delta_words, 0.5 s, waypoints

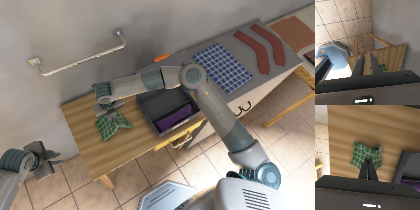R -139 965 410, 0 100 0, 85 0 53, 4. L -333 913 200, 9 96 25, -51 -18 85, 24. Base. Camera 1054, 8 89 46, 100 -9 0

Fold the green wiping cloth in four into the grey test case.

R right 90 up 61 away 42 cw 1 open 1 L right 1 down 1 B500500500
